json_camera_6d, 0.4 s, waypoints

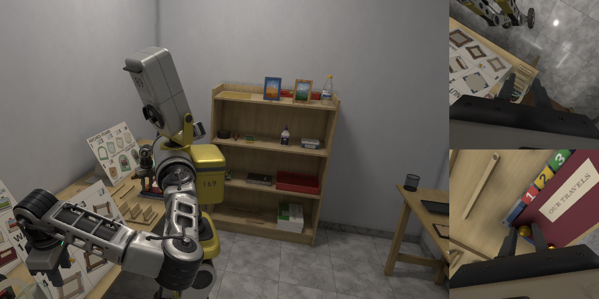R -419 205 1700, -5 94 34, 75 -19 64, 31. L -375 284 723, -7 81 58, 4 58 -81, 36. Base. Camera 846, 6 -94 -34
{"right": {"position": [-0.419, 0.205, 1.700], "rotation": [-0.663, -0.290, 0.691, 0.747, -0.189, 0.637], "gripper": 0.031}, "left": {"position": [-0.375, 0.284, 0.723], "rotation": [0.997, 0.039, 0.071, 0.036, 0.578, -0.815], "gripper": 0.036}, "base": [0.000, 0.000, 0.000]}

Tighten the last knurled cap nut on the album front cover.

{"right": {"position": [-0.419, 0.204, 1.699], "rotation": [-0.998, -0.038, -0.050, -0.034, -0.346, 0.938], "gripper": 0.031}, "left": {"position": [-0.375, 0.284, 0.723], "rotation": [0.997, 0.039, 0.071, 0.036, 0.578, -0.815], "gripper": 0.036}, "base": [0.000, 0.000, 0.000]}
